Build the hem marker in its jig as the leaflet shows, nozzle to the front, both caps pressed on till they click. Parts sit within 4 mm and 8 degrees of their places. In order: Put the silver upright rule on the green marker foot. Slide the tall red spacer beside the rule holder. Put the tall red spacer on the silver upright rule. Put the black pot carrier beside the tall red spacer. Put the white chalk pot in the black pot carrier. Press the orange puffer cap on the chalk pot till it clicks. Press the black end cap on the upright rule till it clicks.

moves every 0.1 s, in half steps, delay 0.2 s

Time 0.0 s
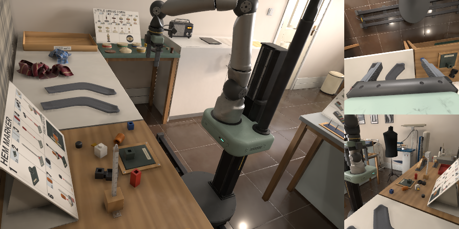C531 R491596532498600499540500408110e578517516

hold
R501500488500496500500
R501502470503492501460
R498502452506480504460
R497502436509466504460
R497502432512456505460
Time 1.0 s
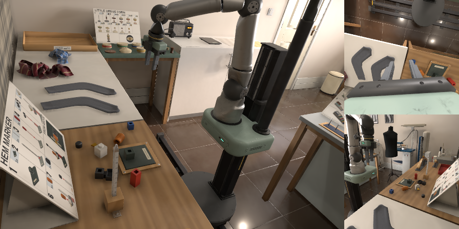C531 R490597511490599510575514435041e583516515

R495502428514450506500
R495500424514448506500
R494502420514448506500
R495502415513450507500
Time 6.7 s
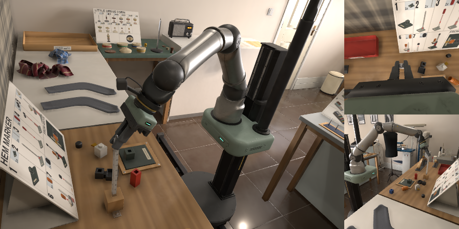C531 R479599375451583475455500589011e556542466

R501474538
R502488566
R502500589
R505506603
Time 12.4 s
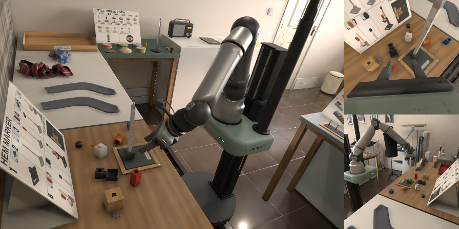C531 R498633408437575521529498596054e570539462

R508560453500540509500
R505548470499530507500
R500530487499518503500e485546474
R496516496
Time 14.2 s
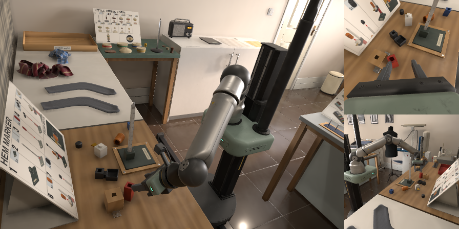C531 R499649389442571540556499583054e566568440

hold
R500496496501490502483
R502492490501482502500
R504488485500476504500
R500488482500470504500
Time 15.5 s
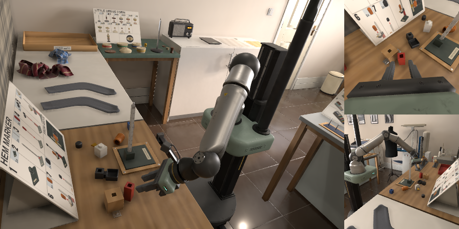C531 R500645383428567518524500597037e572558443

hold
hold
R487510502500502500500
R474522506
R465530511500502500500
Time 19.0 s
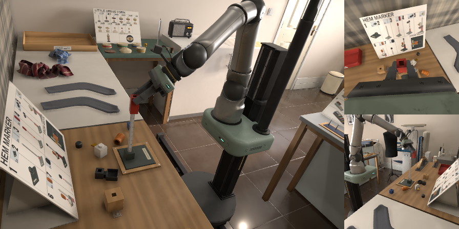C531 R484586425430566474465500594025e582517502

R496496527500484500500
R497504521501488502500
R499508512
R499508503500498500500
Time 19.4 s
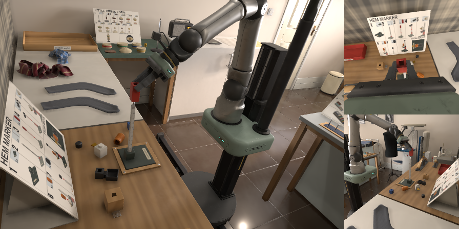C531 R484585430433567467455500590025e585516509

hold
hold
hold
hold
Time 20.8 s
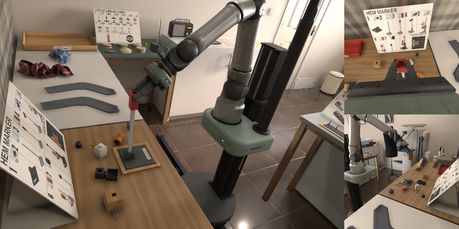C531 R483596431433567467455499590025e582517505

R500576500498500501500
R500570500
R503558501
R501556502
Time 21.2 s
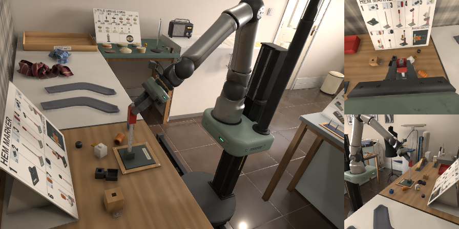C531 R483612431433567467455500589025e579519497

R498566501
R498574501
R501578497
R501574497
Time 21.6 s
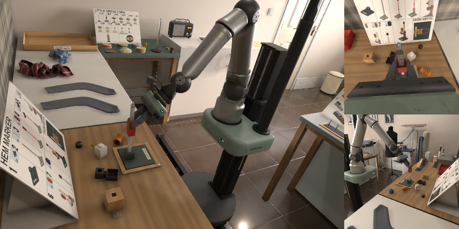C531 R483626431433567467456500590025e571523492

R502558499
R501540502e458518501
R500526500e465514506
R498518501e478510504
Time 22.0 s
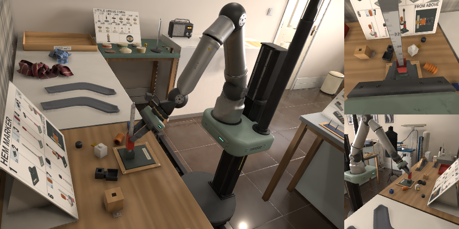C531 R484640431433567467455500590025e560527489

R500508500e489504501
Re496502500
hold
hold
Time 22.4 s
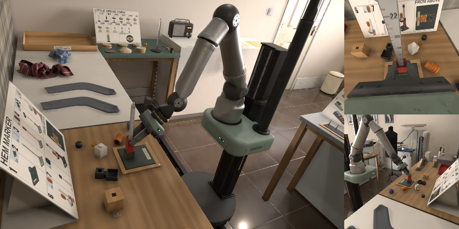C531 R483642431433567467455500590025e556529490

R500502500500500500518
hold
hold
hold
hold
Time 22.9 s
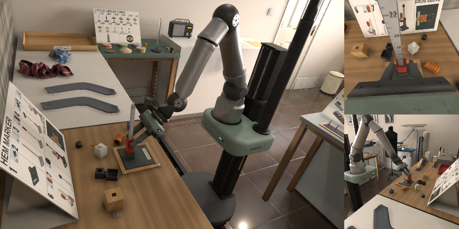C531 R483642431433567467455500590043e556529490

hold
R512488505
R526474512
R535466516
R534468514502500499527
R527482504503504496500
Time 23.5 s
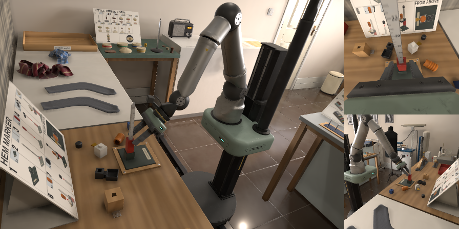C531 R487638433433567467455500590043e562525493

R520498490502510495500
R521520470503518487500
R526534453504522485500
R522540442505522484500
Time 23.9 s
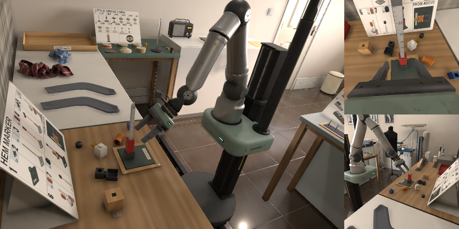C531 R493636432434569471460500592070e567524490

R509540442505522484500
R484536441504522485500
R461532441504520487500
R442528446503516487500
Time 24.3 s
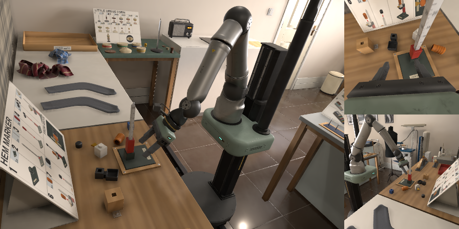C531 R496644419439578485476501597070e562532477

R435524454502514490500
R442518469501510493500
R459514480
R478508491
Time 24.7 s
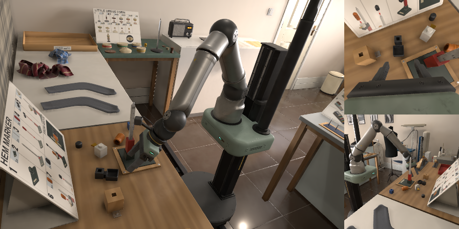C531 R483650408445583494489499599070e550543470

R490506498500500500500
hold
hold
hold
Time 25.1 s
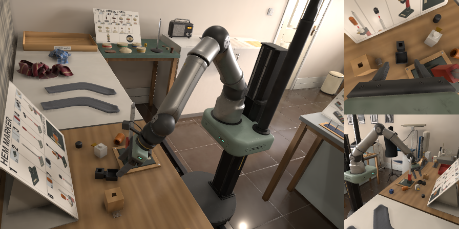C531 R479652406446584495490500599070e547545469

R490512498
R479526499
R472538498
R474540497498500501500
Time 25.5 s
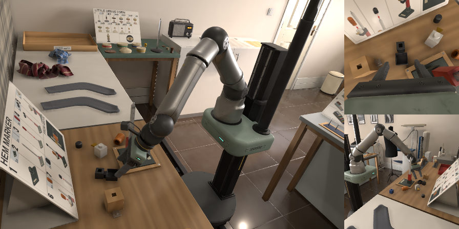C531 R476656406446584495490499599070e546548468

R479534499
R486522498
hold
R498504501
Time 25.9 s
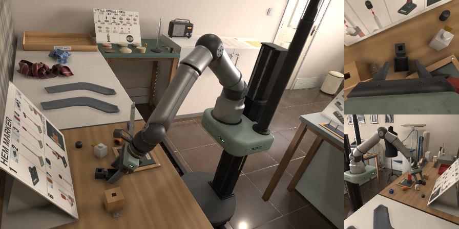C531 R472662406445584494490500599070e543553465

R500500500
hold
R500500500500500500460
R500500500500500500460
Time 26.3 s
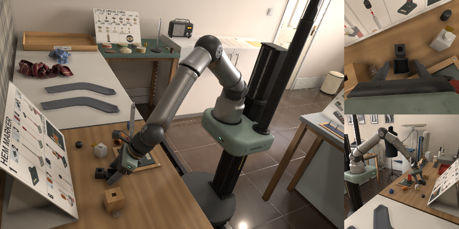C531 R472662406445584494490500599070e542553465

R500500500500500500460
R500500500500500500490
R500500500500500500490
R500500500500500500490
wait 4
R503480501
R506458504500498500500
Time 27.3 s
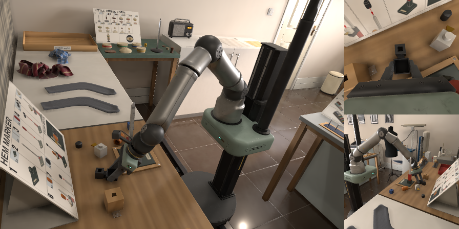C531 R472662406445584494490500599041e542553465

R519438511500494500500
R532424515500490500500
R544416516500488500500e532438555
R550414515502486499500
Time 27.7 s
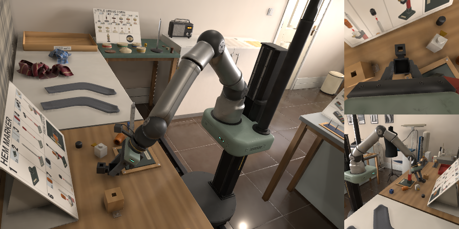C531 R475652407445583492486500599041e547544472

R551414517502488499500
R553414516500490500500
R549414518500490500500
R547412521499488498500
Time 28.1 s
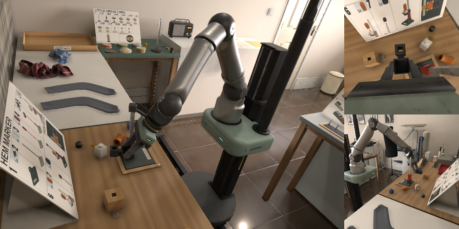C531 R486633411446583487477500597041e557531484

R543412528501488497500
R535412534502488499500
R523416542500488500500
R512420550500486500500
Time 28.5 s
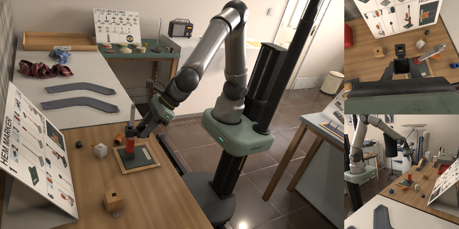C531 R496613417448584483468500595041e569521498

R496434558500486500500
R482448558500488500500
R476470550500490500500
R477490538500492500500
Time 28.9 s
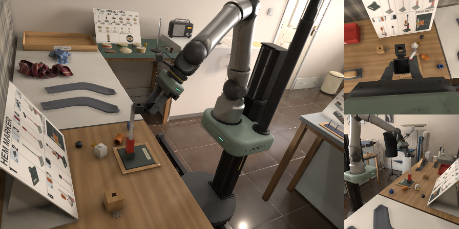C531 R497597428450583477459500591041e581517509

R485502523
R494504510
R499504503
hold
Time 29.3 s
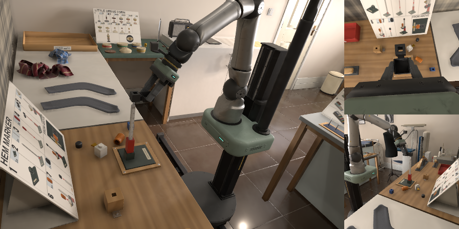C531 R493595435451583475454500589041e582516511

hold
hold
hold
R499512498
R498522496502502499500
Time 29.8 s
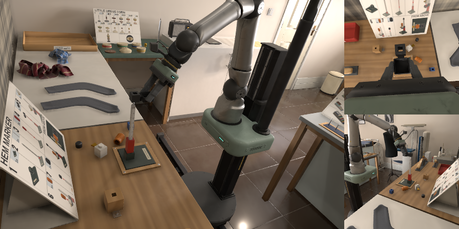C531 R493595436451583475455500589041e582516511

R496524497
R499518498
R500518500
R501520502
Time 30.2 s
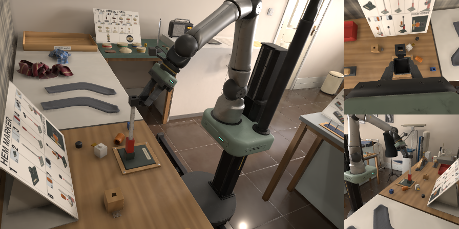C531 R492600435451584476455500589041e580517510

R500528500
R500540500
R500558500
R500568500
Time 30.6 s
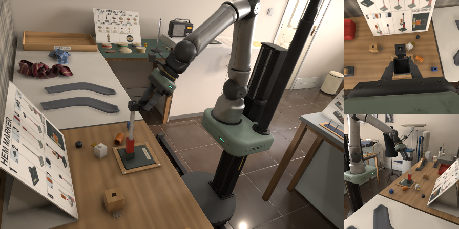C531 R492607435451584476455500589041e577517508

R500574500
R501574502
R501572502
R501568502
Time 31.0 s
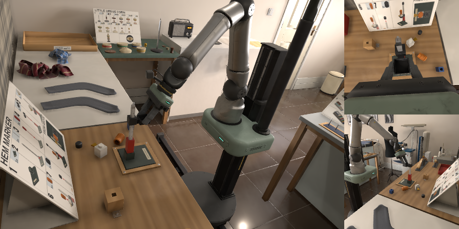C531 R492623435451584476455500589041e570520503

R500552500
R502534499
R502522499
R501514502
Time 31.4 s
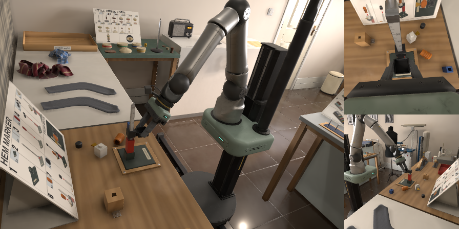C531 R492635435451584476455500589041e566523497

R501508502
hold
R500502500
hold
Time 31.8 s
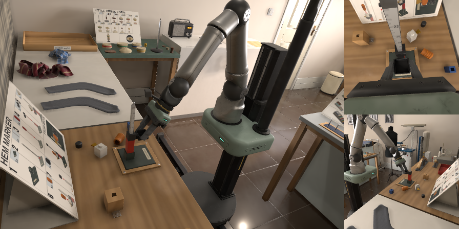C531 R492636435451583475455500589041e566523495

R500502500500500500518
hold
hold
hold
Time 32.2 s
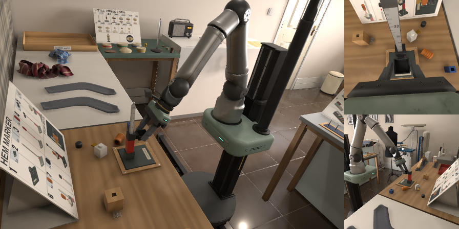C531 R493637435451583475455500589059e566523495

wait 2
R509484504
R518468509
R524458513
R524458513501496497503
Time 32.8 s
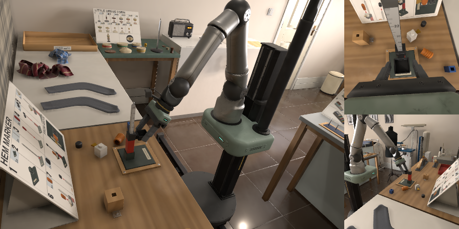C531 R494634436451583476455500589059e569521498

R513470507501488497500
R495484503500478500500
R484494499500466500500
R482496500500458500500
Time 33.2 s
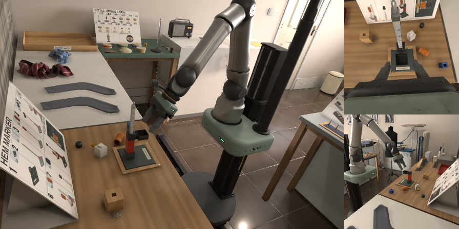C531 R497627438453584473450500586062e572519505

R478500500500452500500
R474502502500448500500e429522564
R470504504500446500500e421532571
R471506501500444500500
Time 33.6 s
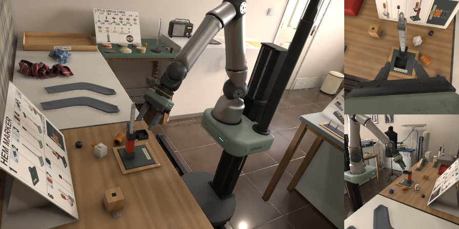C531 R493626438464584459424500566062e560522517

R464508505500446500500
R462510505500446500500
R462514505500444500500
R460516505500446500500
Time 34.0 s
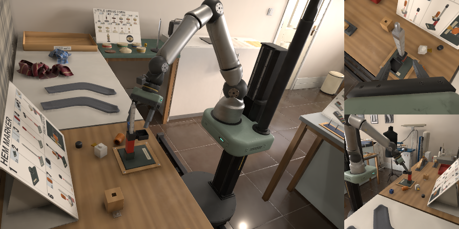C531 R486627439484584449404499529062e540534533

R456520502500446500500
R453522501500446500500
R451526500500446500500
R450528498500446500500
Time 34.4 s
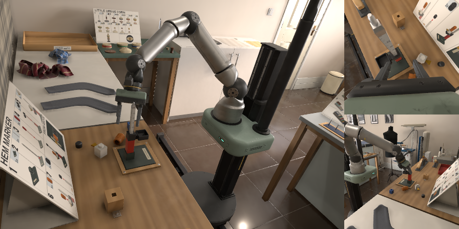C531 R476631440506584447401499487062e521554540

R446530496500446500500
R445530494500446500500
R446532491503448501500
R447536488503450501500
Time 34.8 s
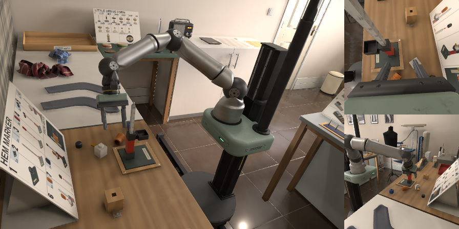C531 R465637439528584454415500448062e508575529

R453536488501456502500
R462534486501468502500
R476526487501480502500
R489516492
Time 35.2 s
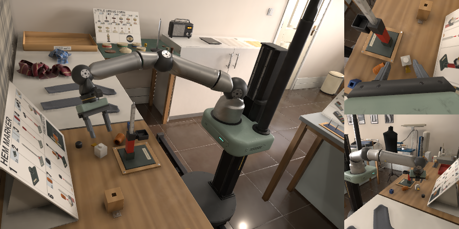C531 R454645437542584467439500421062e504593504

R496506497500498500500
hold
hold
hold
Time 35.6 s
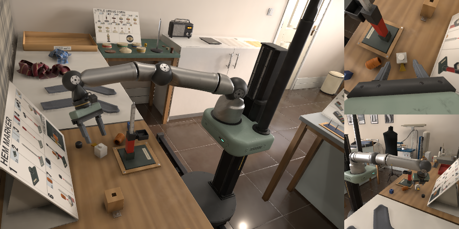C531 R451648436545584470444500417062e504598497

hold
hold
R509512496501500502500
R517526489
R519536488
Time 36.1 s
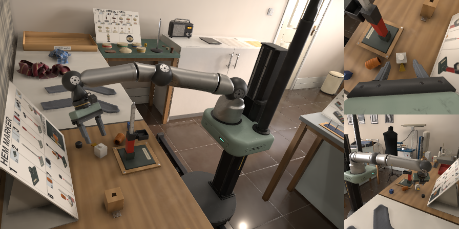C531 R452648435544585470444500417062e504597499

R520538486
R517532489
R511522495
R505512497
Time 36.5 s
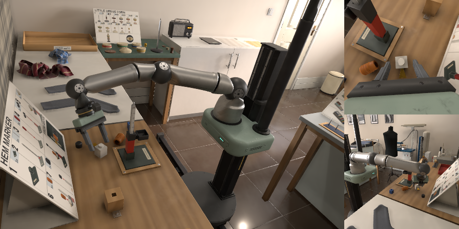C531 R456656432544585471444500417062e503597503

hold
hold
R500498500500500500460
R500498500500500500460
R500500500500500500460
